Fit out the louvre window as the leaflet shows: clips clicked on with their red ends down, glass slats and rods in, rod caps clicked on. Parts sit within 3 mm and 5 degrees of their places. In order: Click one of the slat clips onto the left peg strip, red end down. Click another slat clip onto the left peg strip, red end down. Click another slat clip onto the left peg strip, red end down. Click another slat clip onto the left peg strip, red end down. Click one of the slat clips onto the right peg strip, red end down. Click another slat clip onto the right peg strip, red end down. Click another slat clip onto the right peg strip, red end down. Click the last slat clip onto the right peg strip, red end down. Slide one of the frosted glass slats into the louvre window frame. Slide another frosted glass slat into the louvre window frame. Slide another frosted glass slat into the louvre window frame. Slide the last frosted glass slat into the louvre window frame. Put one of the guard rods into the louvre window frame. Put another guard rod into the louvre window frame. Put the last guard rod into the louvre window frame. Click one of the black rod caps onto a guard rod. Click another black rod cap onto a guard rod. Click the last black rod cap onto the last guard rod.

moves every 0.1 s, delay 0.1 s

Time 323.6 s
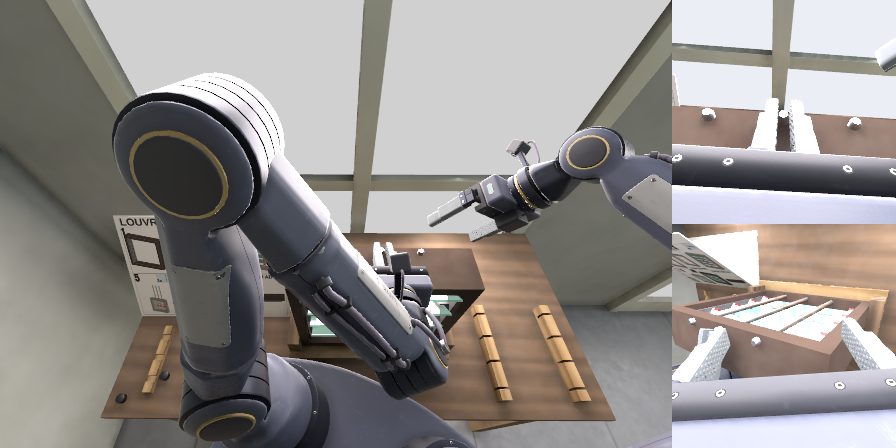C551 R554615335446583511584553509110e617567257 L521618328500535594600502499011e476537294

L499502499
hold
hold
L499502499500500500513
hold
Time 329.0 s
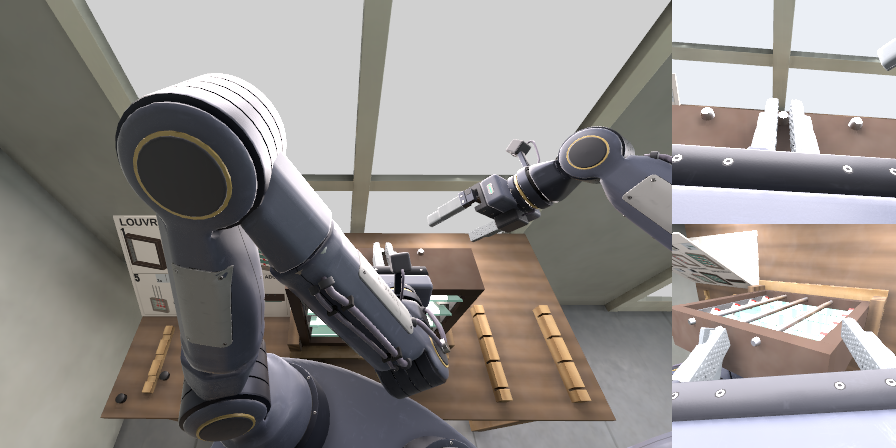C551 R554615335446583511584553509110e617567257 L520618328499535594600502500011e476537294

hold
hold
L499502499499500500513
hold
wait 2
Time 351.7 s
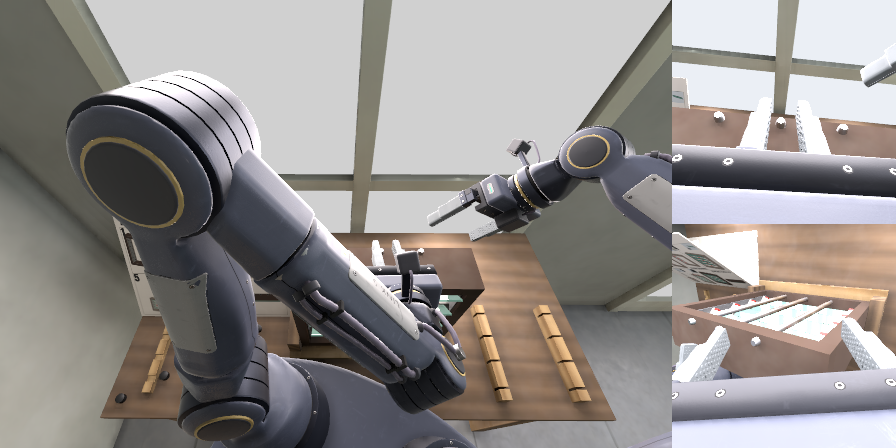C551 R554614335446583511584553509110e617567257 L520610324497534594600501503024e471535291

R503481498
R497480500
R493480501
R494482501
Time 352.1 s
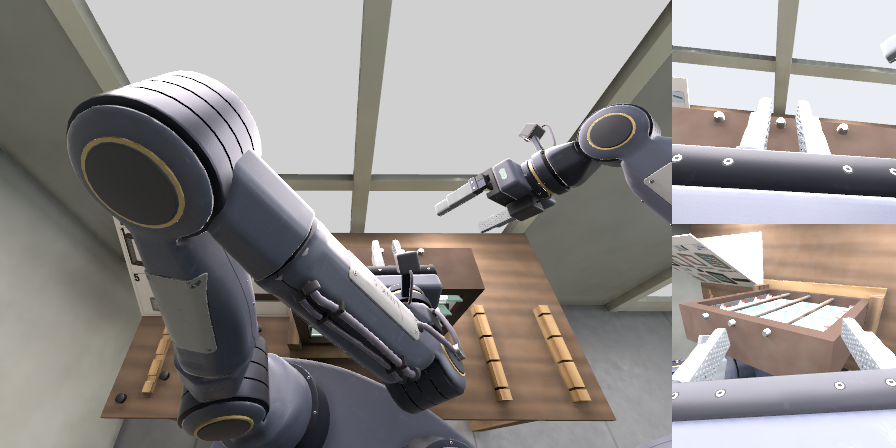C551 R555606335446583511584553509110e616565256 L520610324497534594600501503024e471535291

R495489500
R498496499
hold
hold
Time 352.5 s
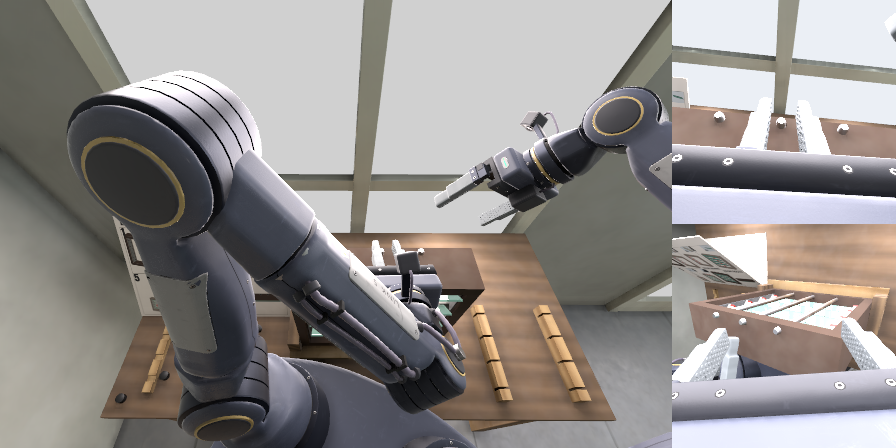C551 R554602335446583511584553509110e614564257 L520610324497534594600501503024e471535291

hold
hold
R498500499
R497500499
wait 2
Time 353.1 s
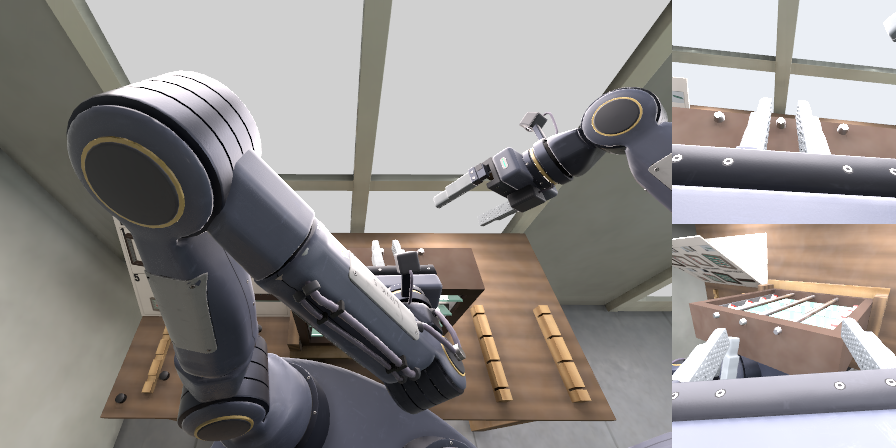C551 R554602335446583511584553509110e614564257 L520610324497534594600501503024e471535291

hold
B499498504
B495494515
B491487531
B486481547
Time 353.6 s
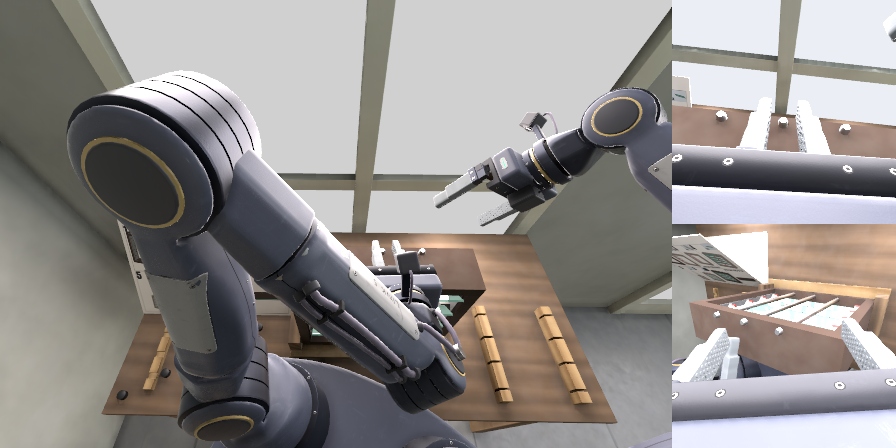C551 R554603335446583511584553509110e614564256 L520610324497534594600501503024e471535290

B483476557
B482473564
B481472568
B482473565
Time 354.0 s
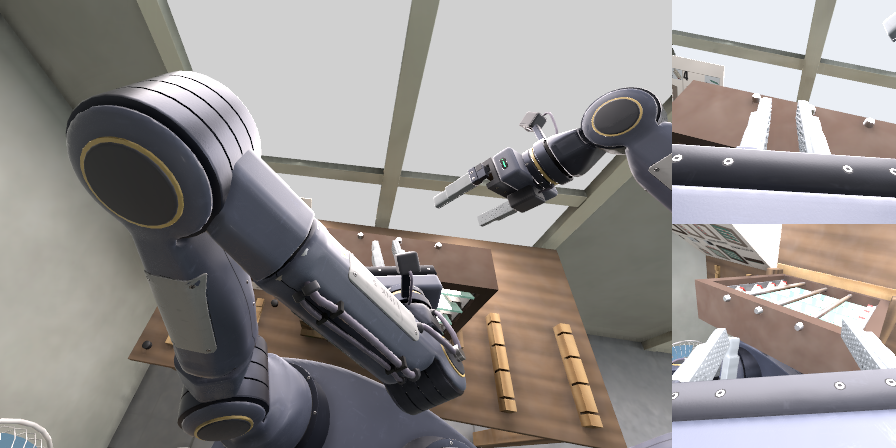C551 R554602335446584511584553509110e615564258 L521610324497534594600501503024e471535288

B484476557
B486480547
B490487533
R498499500 B495494516
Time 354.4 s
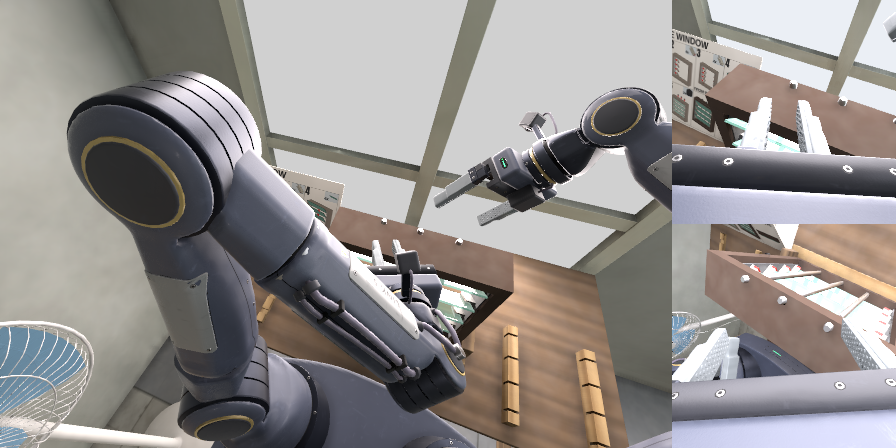C551 R554602336446583511584553509110e614564257 L520610324497534594600501503024e471535291

hold
hold
hold
hold
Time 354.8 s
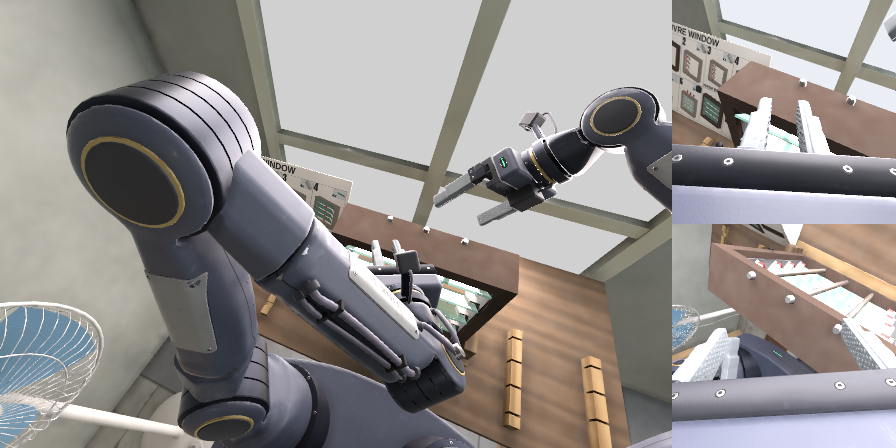C551 R554602336446583511584553509110e614564257 L520610324497534594600501503024e471535291

hold
hold
R502490493502501499500 L493496499497502502500
R504480486505503497500 L486492500493504505500
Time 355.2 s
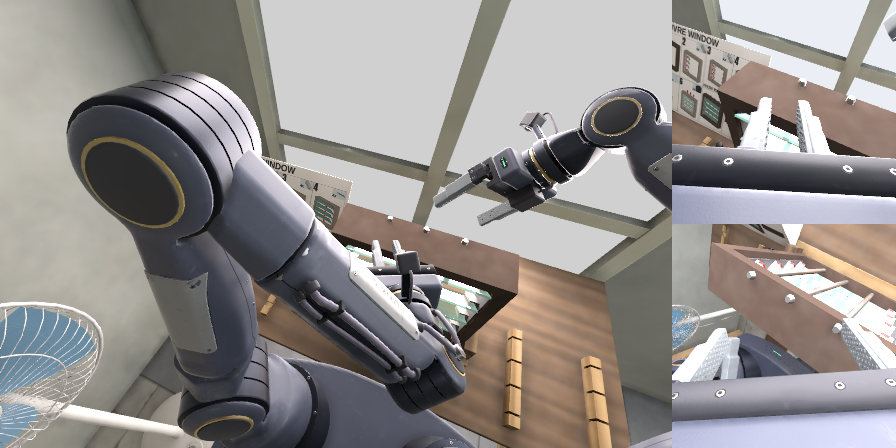C551 R554602335446583511584553509110e614564257 L520610324497534594600501503024e471535291

R500476475507505494500 L478490509491505506500
R495477467507507491500 L472491520490506507500
R492481464507508490500e481476450 L468494528489507507500
R492485465506508490500e485485455 L468497530489507507518
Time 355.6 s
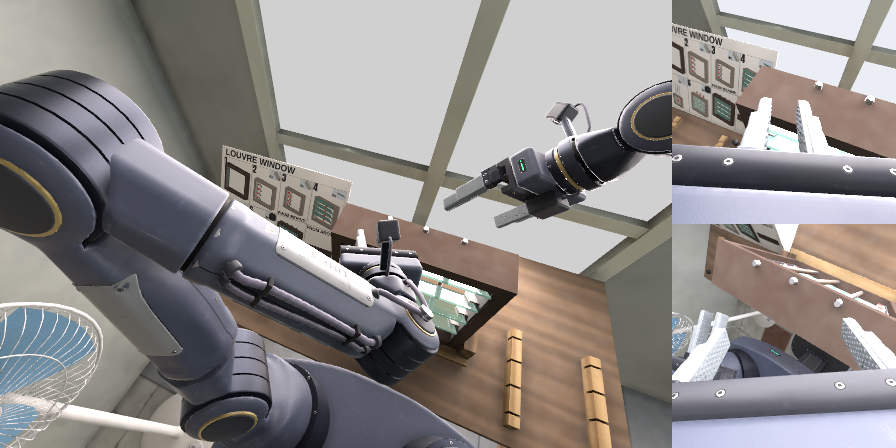C551 R554593326455586523589545508110e609554240 L512607329500546589599510495024e449535288

R496490470504507491500e487490464 L469500530490507507500
R500495476502506493500 L471503528491508507500
R507498477502505494500 L470508528490508508500
R515500475503505496500 L470513527490508508500
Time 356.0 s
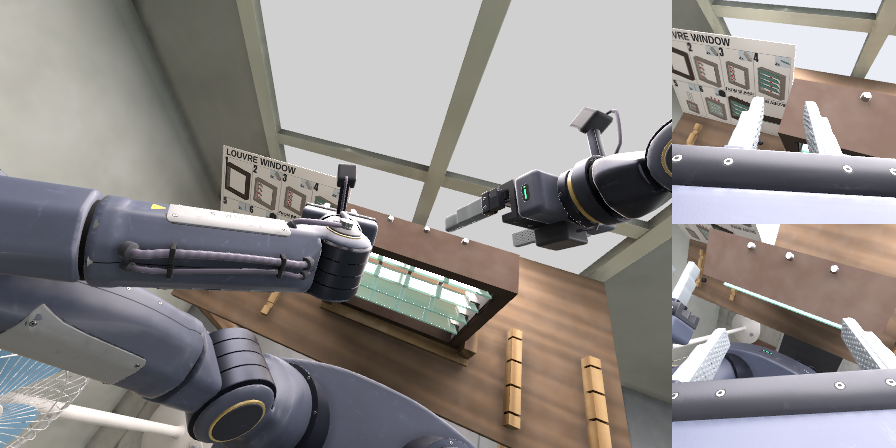C551 R553589314468589533594533501110e604549224 L501607341504558581597517483038e428539278

R527503476506502500500 L471521525489509509500
R538507478508499504500e542550474 L471529523489510509500
R544510481509497507500e540559471 L473537519489510509500
R543510484509495509500e533562473 L476543514489510509500
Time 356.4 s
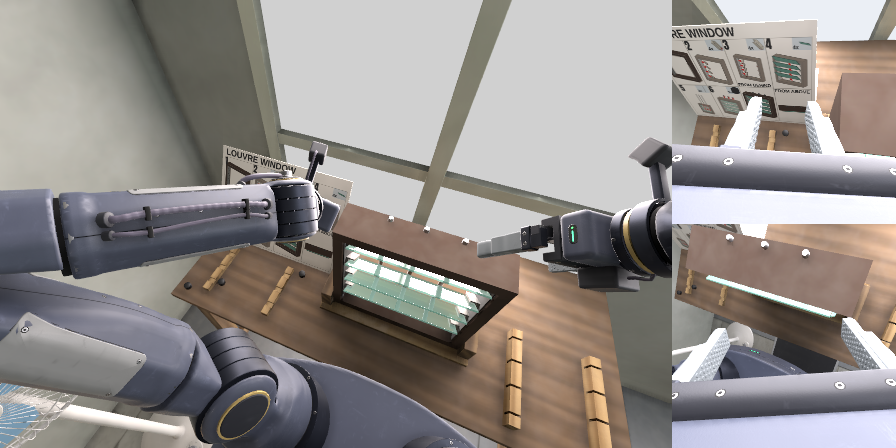C551 R564590303472586542595532500110e617564213 L486616354506573569590526465042e425540273

R541510486509494510500e526562477 L479548512488511508500
R536511489508494509500e518555483 L483550509489512506500
R528511493507495507500e512546487 L485551506489512504500
R520510496506496506500 L488551504489512503500
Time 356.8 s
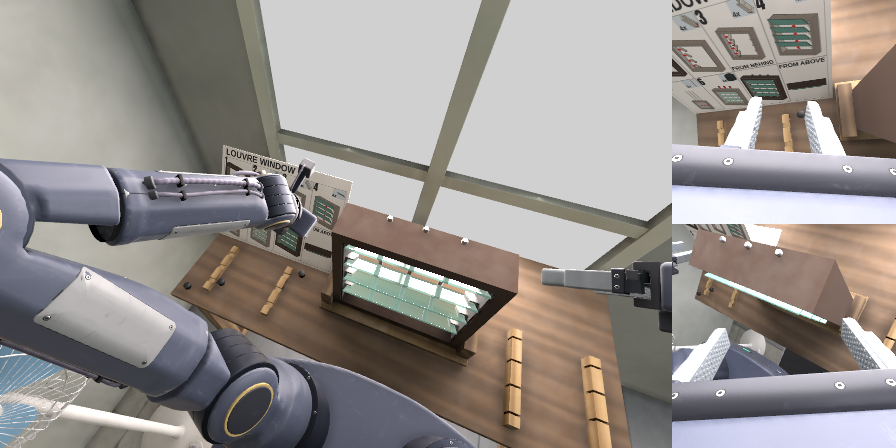C551 R581595297457575551589544512110e628590203 L477637360507584554579528446042e434537282

R510505498 L491546503491512502500
R502501500501499501500 L492542502492512501500
L493544501491512501500
L494547501491513500500
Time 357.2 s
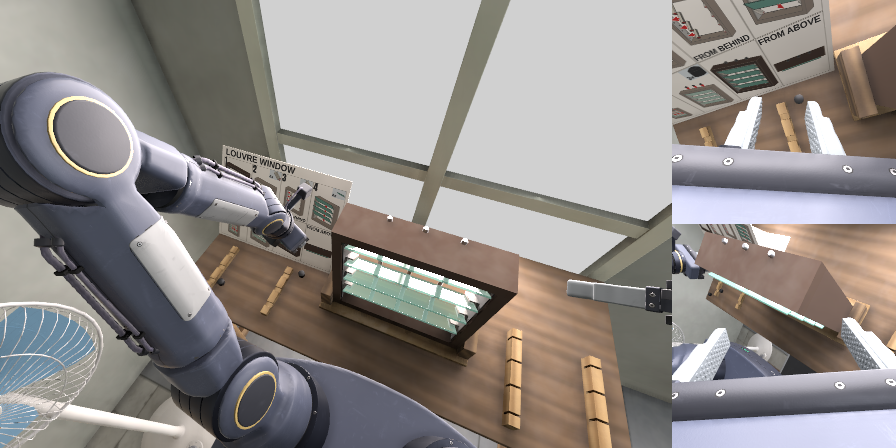C551 R587597296451569553586548518110e630600201 L473658361513591539567521429042e443539301

L496550501490515500500
L496550500490515500500
L497545499492513499500
L499537499493510499500
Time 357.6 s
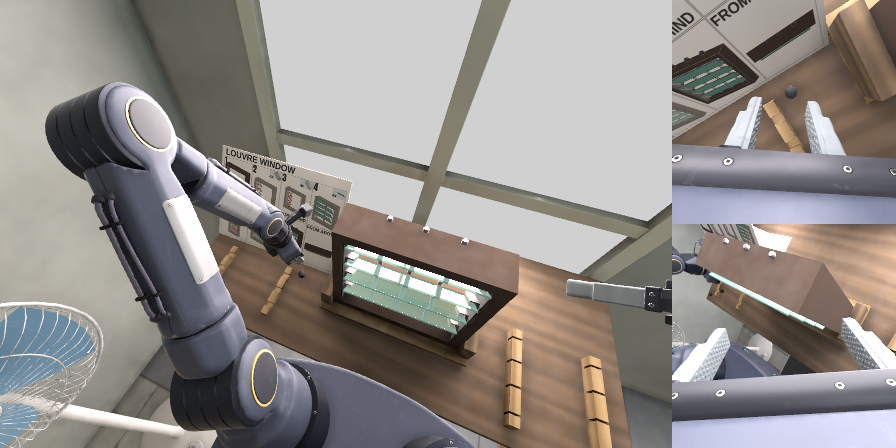C551 R587597296451569553586548518110e630600201 L471680362519596521550509414042e437554322

L500529499494508499500
L501521499496506500500
L500511499499504500500
L500503499500501500500
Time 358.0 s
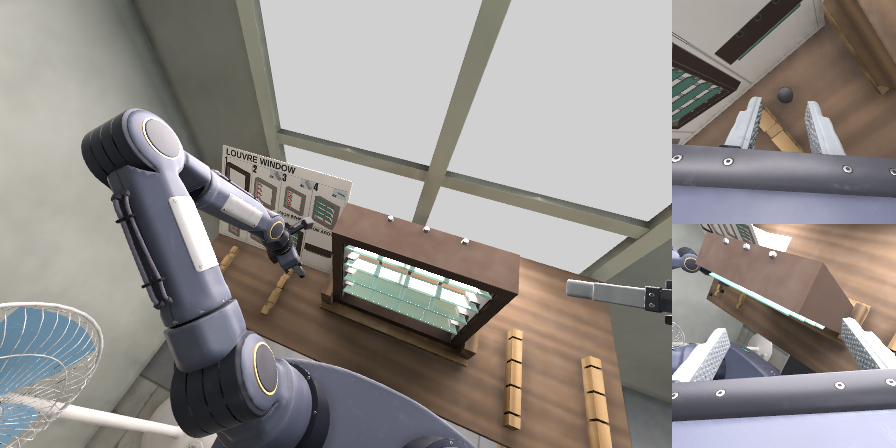C551 R587597296451569553586548518110e631600201 L472694362522597510538501408042e431567333

hold
hold
L500507499
L500516499
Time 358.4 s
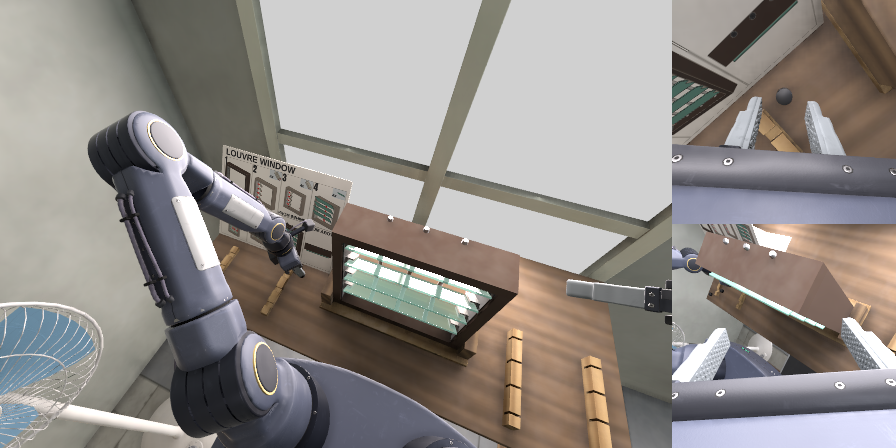C551 R587597296451569553586548518110e630600201 L472694362522597509537500407042e431568333

L501521500
L501520500
L501516499
L501510500
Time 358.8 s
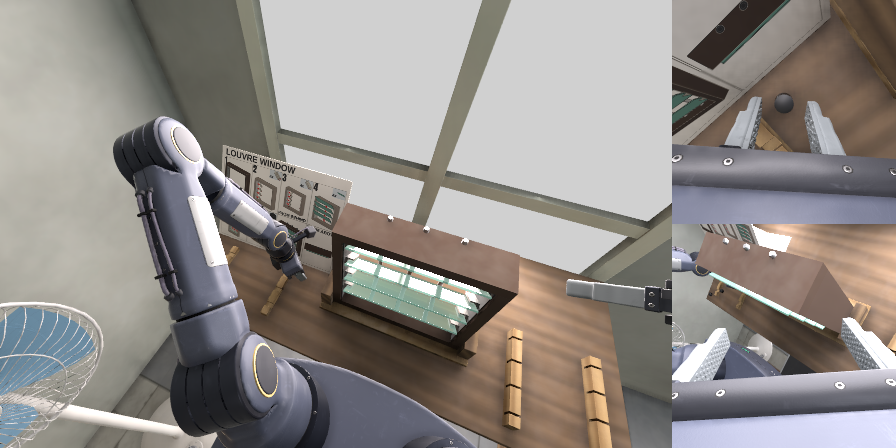C551 R587597296451569553586548518110e630600201 L472703362522597509537500407042e434574339

hold
hold
hold
L500500499500500500460
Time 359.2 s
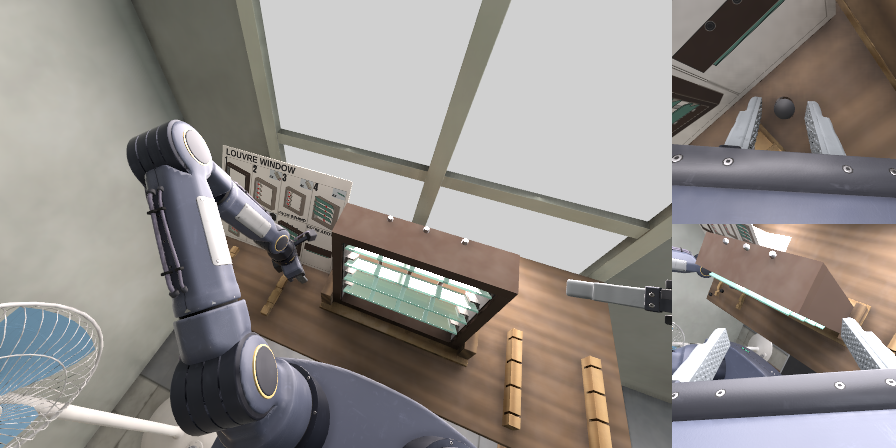C551 R587597296451569553586548518110e630600201 L472706362522597509537500407042e436576340

L500500499500500500460
L500500499500500500460
hold
hold
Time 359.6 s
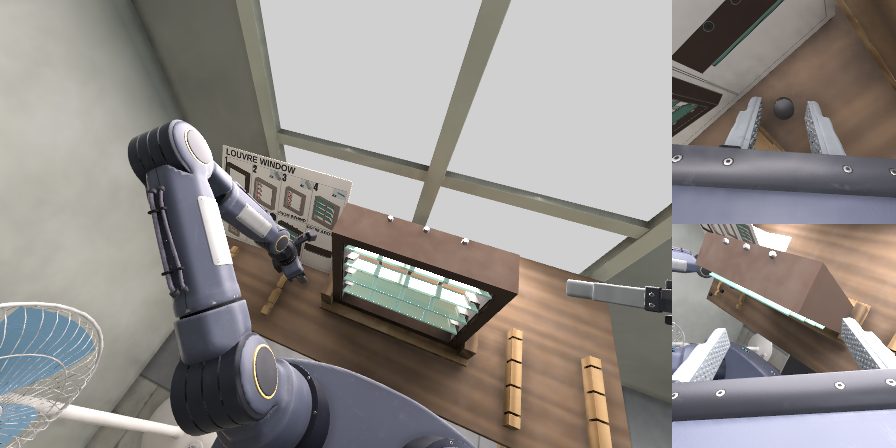C551 R587597296451569553586548518110e630600201 L473706362522597509538500407035e436576341

L499499500500500500472
hold
hold
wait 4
L500493499
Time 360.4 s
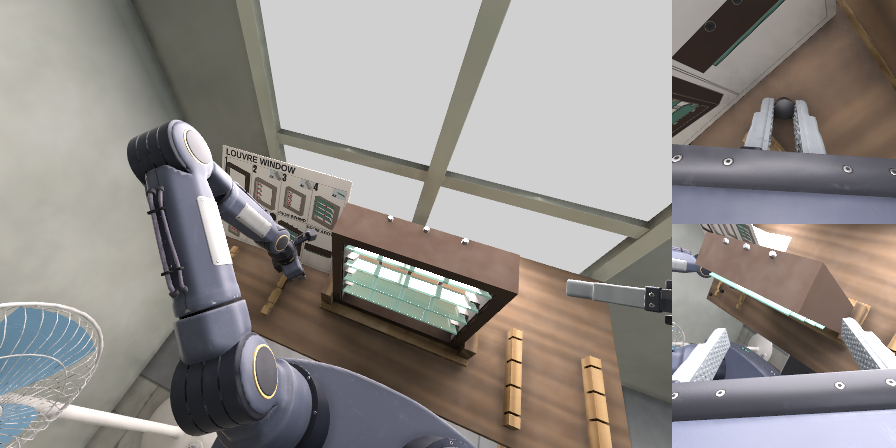C551 R587597296451569553586548518110e630600201 L472706362522597509538500407019e436576341

L500484499
L500473498
L501463498499501500500
L504455498498502500500
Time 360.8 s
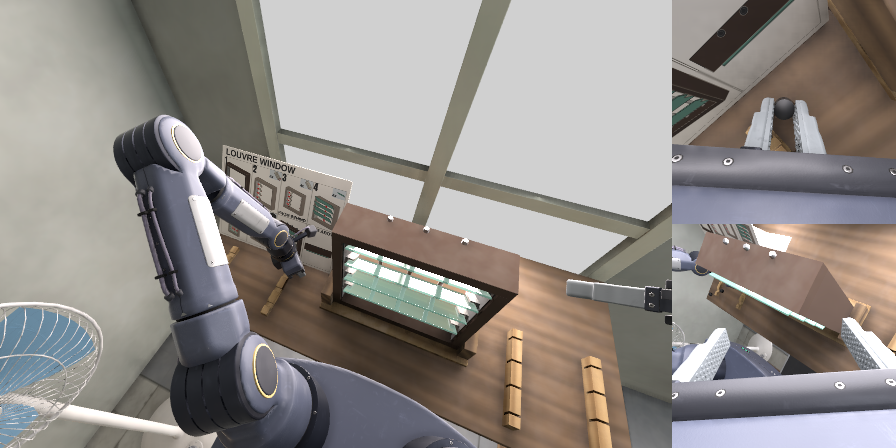C551 R587597296451569553586548518110e630600201 L473699362522597510538501407019e434571336

L508450498498502500500
L512449498498502500500
L514449498498502501500
L514449498498502501500
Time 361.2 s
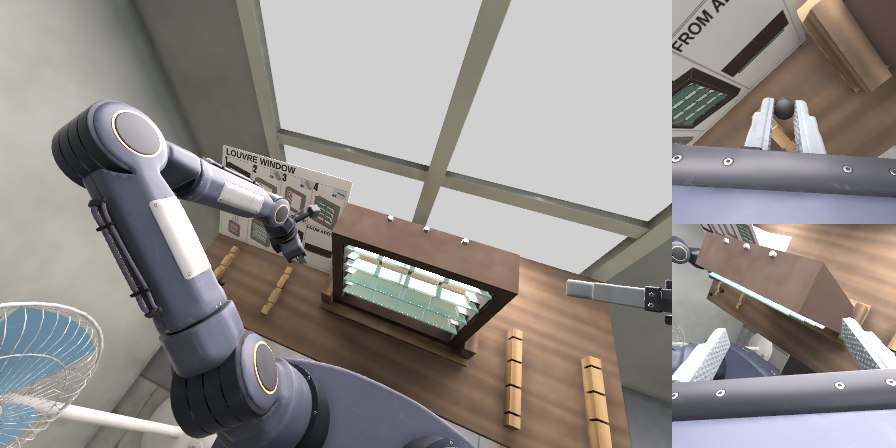C551 R587597296450569553586548518110e631600201 L476678361522597507535499406019e430559324

L514449498
L514449497498501500500
L514449497498502499500
L512449497499502499500
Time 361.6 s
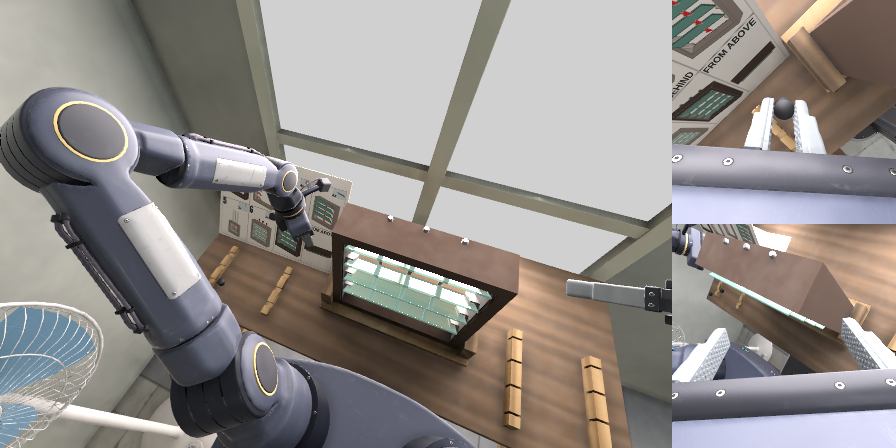C551 R587597296450569553586548518110e630600201 L481658361521598504533497406019e431549312

L511448497500502499500
L512448495500502499500
L514451493501503499500
L520454491501504498500
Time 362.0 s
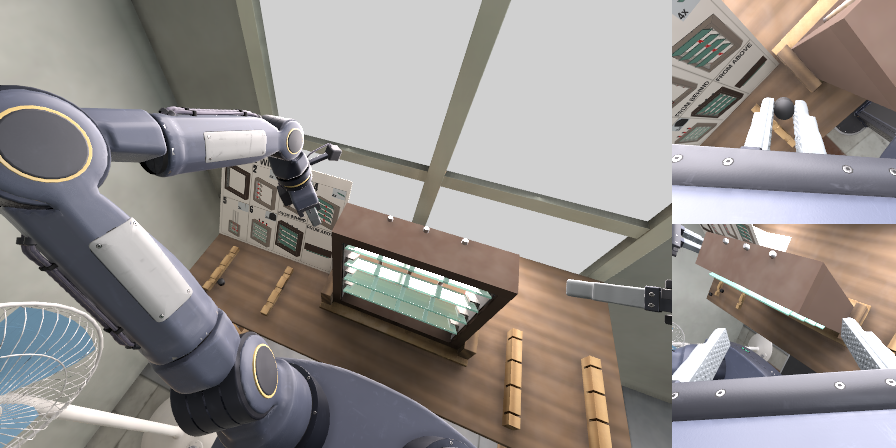C551 R587597296451569553586548518110e630600201 L488633359522598503530496405019e433542300

L527458489501504498500
L534467488502504499500
L540474487502505500500
L545481486501506500500e507505521
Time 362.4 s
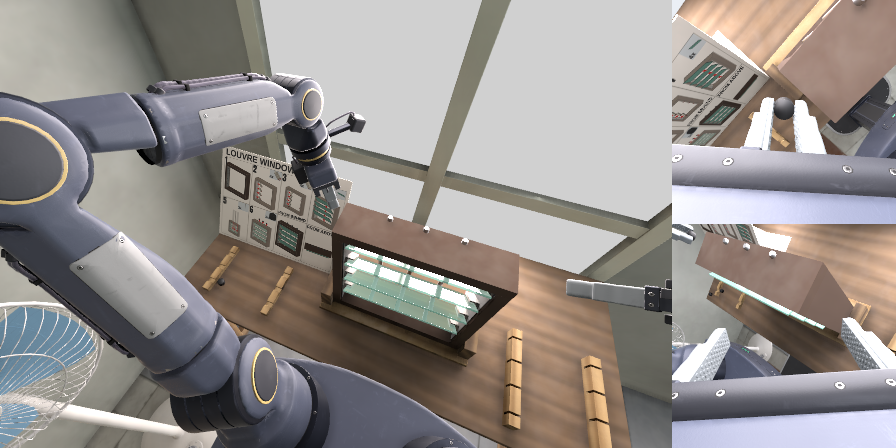C551 R587597296451569553586548518110e630600201 L499615355524597504525498403019e435540296

L547487487501506499500e510507527
L543494489501505499500
L534500490501504500500
L525507492501504500500
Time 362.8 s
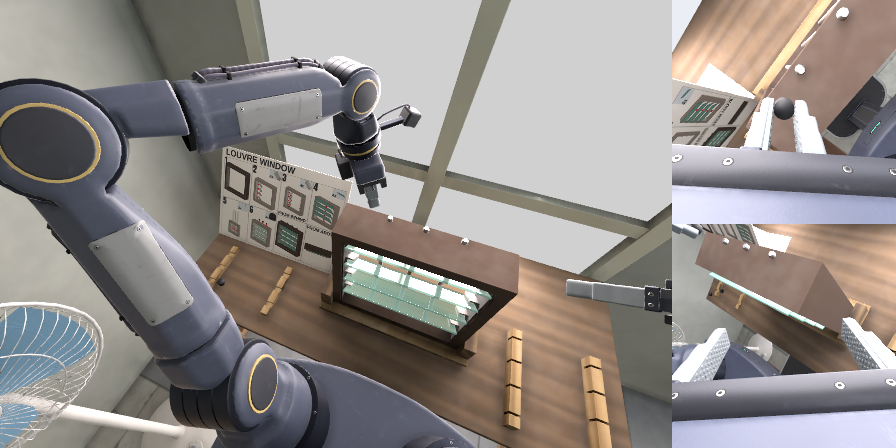C551 R587597296451569553586548518110e630600201 L519609349524597503516499401019e439543306

L515510495501503500500
L506507497
hold
hold
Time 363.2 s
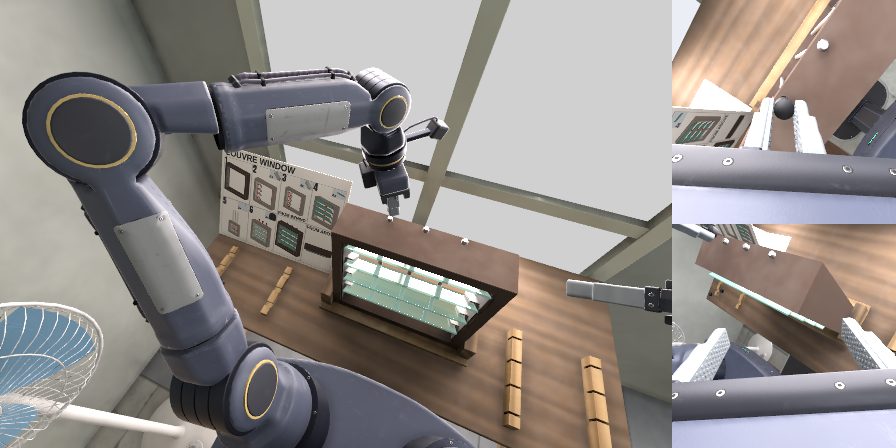C551 R587598296451569553586548518110e630600201 L527612347523597503512501401019e443544311

hold
hold
hold
L498500500
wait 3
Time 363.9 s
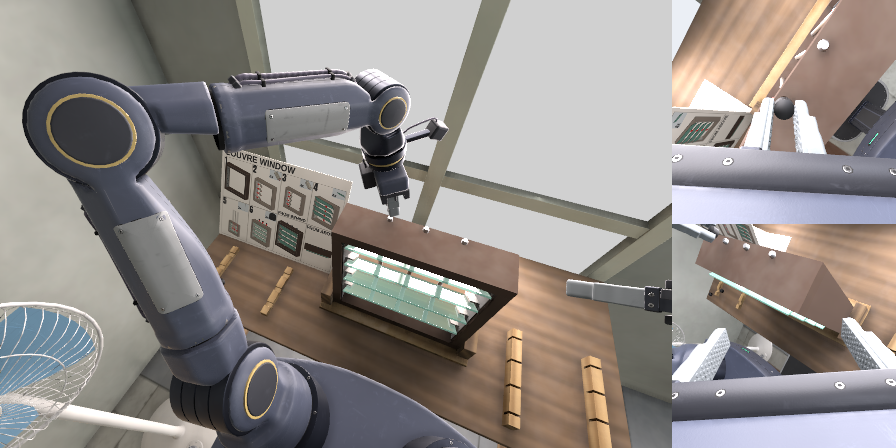C551 R587597296450569553586548518110e630600201 L527613347524597503512500401019e443544311

L497504499500500498500
L495509498500500497500
L496509498
L498507499
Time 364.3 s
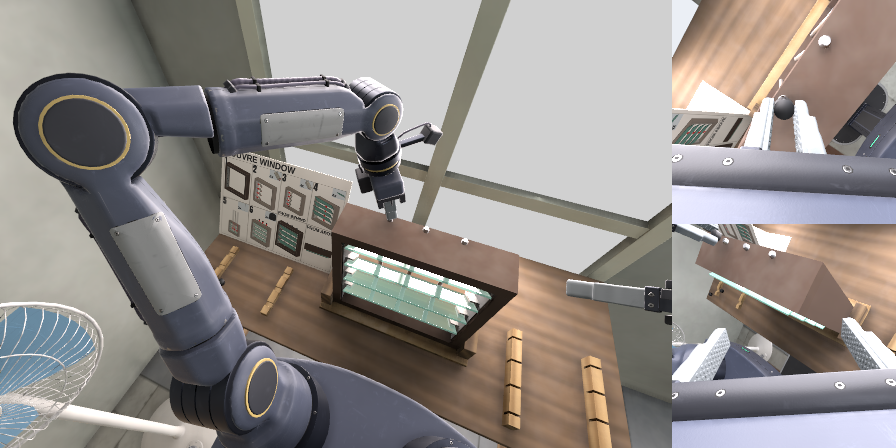C551 R587597296450569553586548518110e630600201 L526615347526597503512500401019e442544310

L499506500
L499507500500500499500
L499509499
L498510499
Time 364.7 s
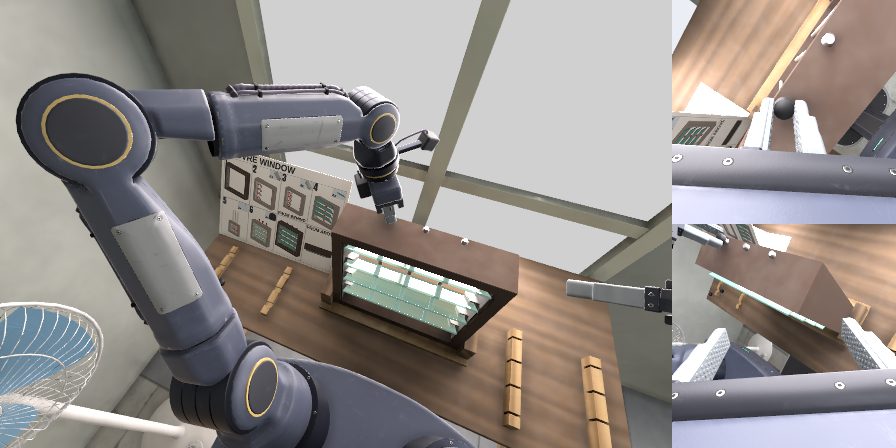C551 R587597296451569553586548518110e630600201 L526618347527596504512500401019e442544311

L499510499
L499504499
L497498499
L497493499
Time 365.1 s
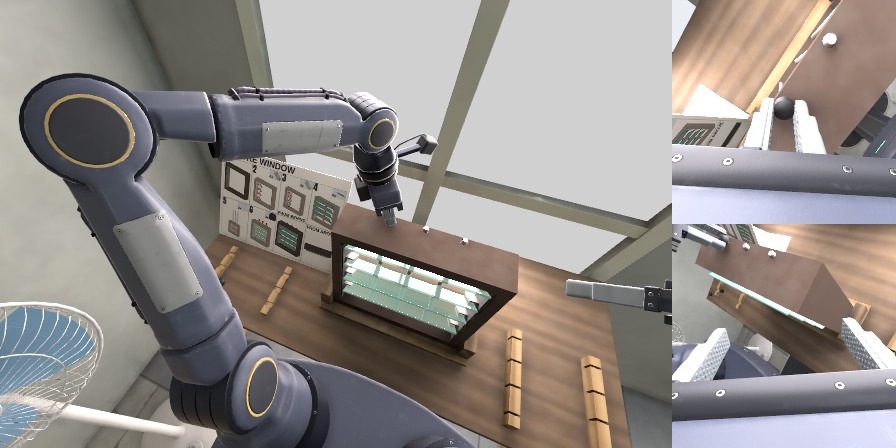C551 R587598296450569553586548518110e630600201 L526620347527596503512500401019e442545311

L497493499
hold
hold
hold
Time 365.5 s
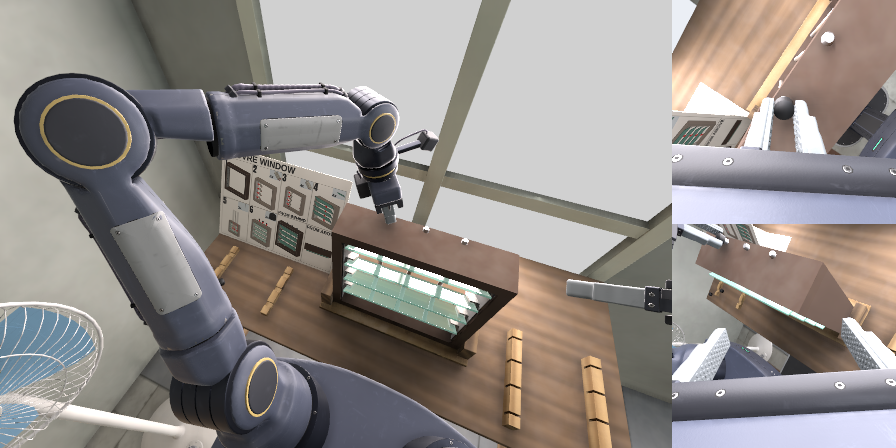C551 R587597296451569553586548518110e630600201 L526618347527596503512500401019e442544311

L499494499
L498487499
L498480499
L499477499
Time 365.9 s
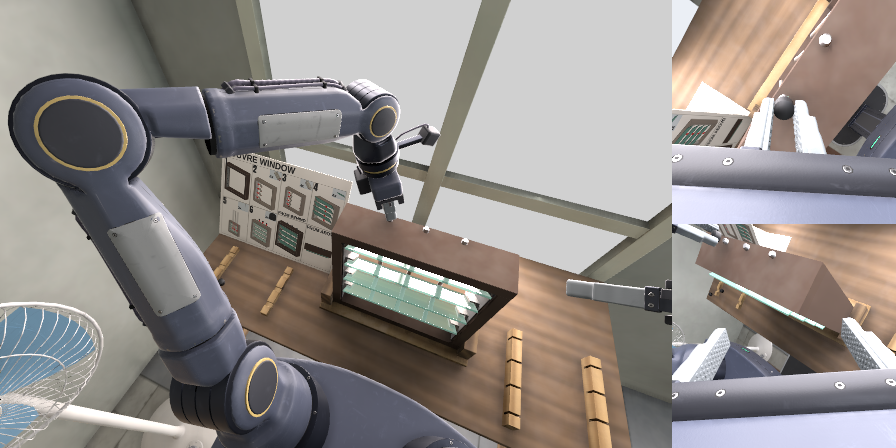C551 R587597296451569553586548518110e630600201 L526614347527596503512500401019e442544310

hold
L499499500
L499506500
L499507499
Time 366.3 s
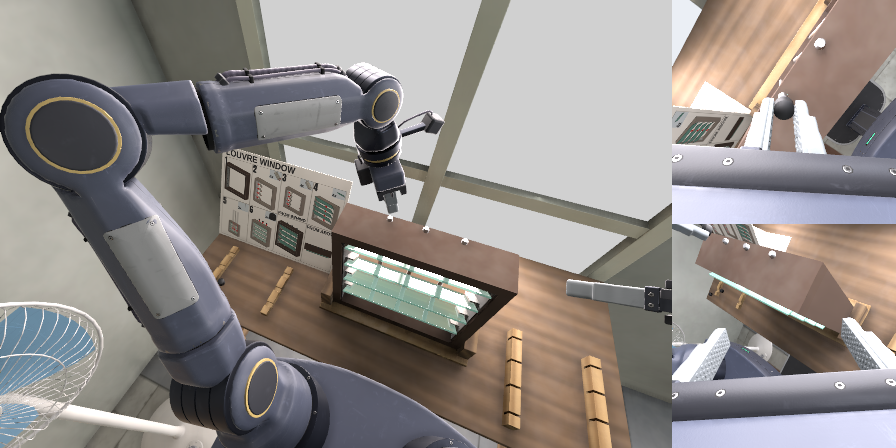C551 R587598296450569553586548518110e630600201 L526610347527596503512500401019e442543308

hold
hold
hold
L498506500500500506500
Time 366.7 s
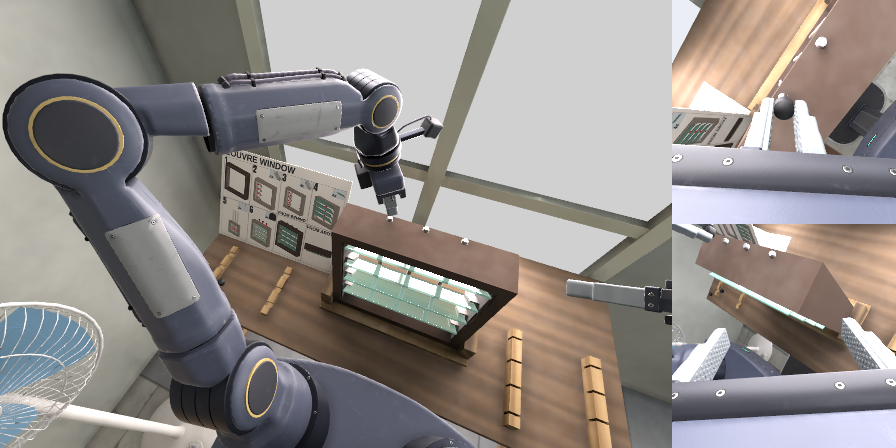C551 R587597296451569553586548518110e630600201 L526612347527596503512500401019e442543309

L498512500500500511500
L499511500500500508500
L498507500500500503500
R498499498 L498506499
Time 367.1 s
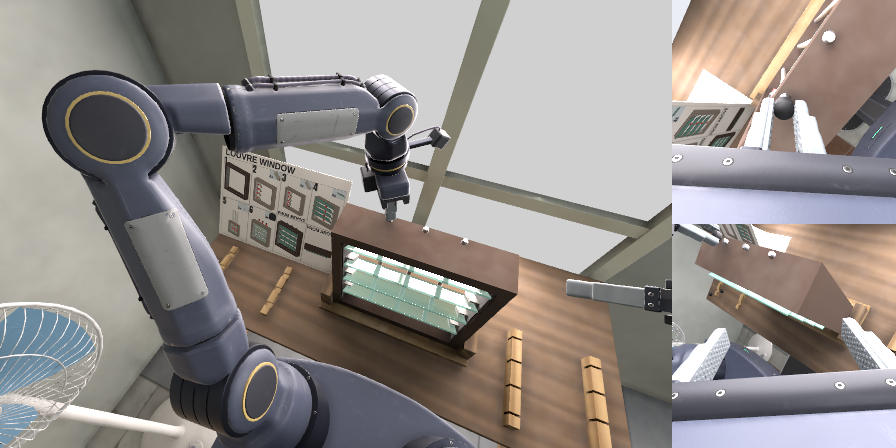C551 R587598296450569553586548518110e630600201 L526616347517599503512501401019e446545313

L498508499
L499509499
L499510499
hold
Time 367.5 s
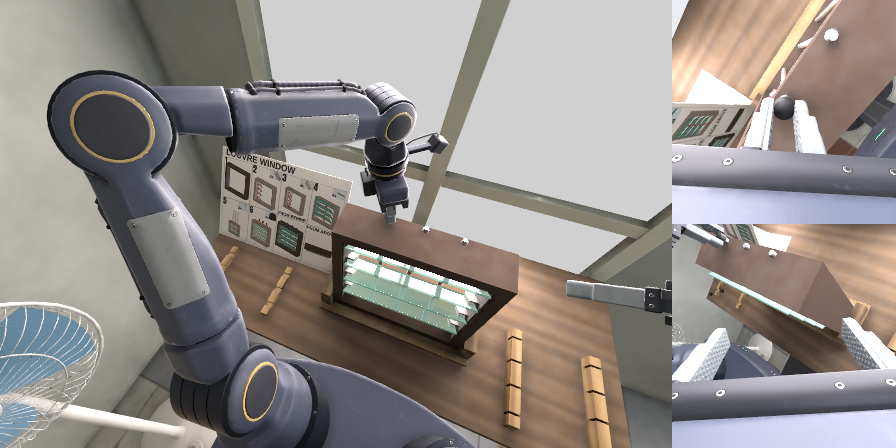C551 R587598296451569553586548518110e630600201 L526618347516599503512501401019e446545314

hold
L499499499
L499494499
L499493499
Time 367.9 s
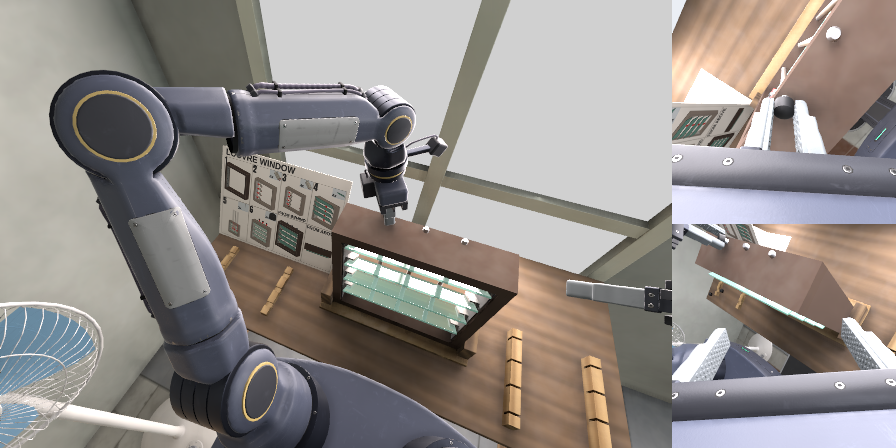C551 R587598296450569553586548518110e630600201 L526619347516599503512501401019e446545314

hold
hold
hold
L499494500
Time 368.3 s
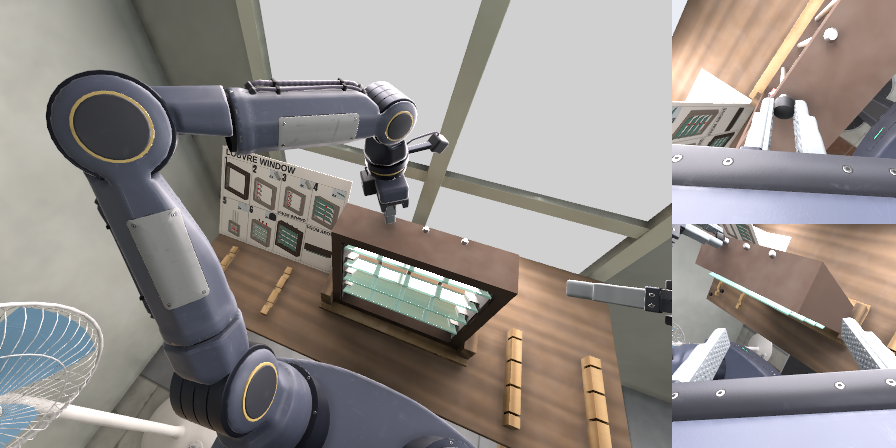C551 R587597296451569553586548518110e630600201 L526618347516599503512501401019e446545314

L499487500
L499479499
L499477499e498499499
hold
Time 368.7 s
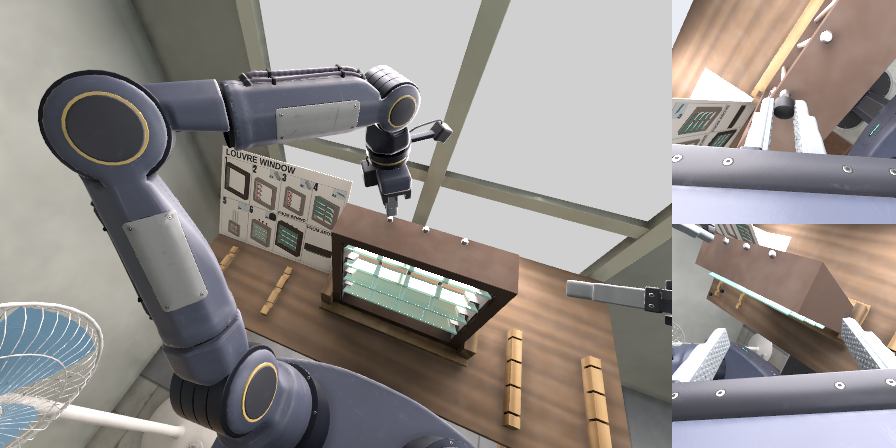C551 R587598296450569553586548518110e630600201 L526611347516599503512501401019e446544312

L498501500
L498507500
L499506499
L499503499
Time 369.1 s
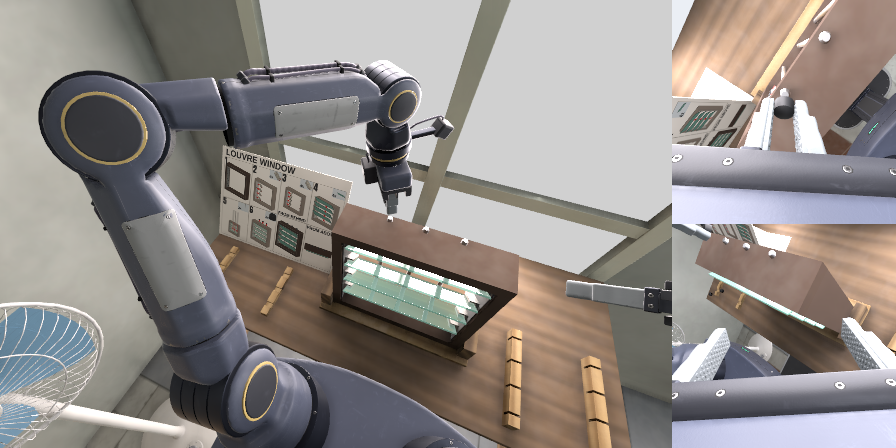C551 R587598296450569553586548518110e630600201 L526611347516599503512501401019e445545313

hold
hold
L499501499499500507500
L499501499498500513500
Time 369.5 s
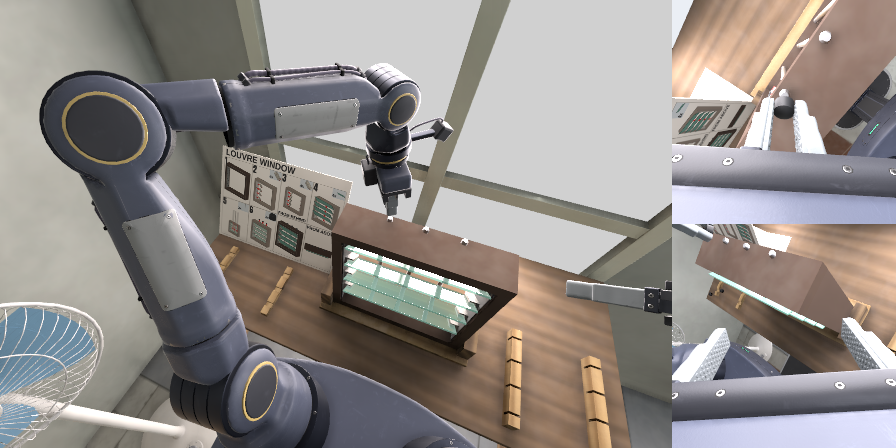C551 R587598296451569553586548518110e630600201 L526612347515599503512501401019e446545313

L500501499498500516500
L499501499498500517500
L499501499498500516500
L499501499498501516500
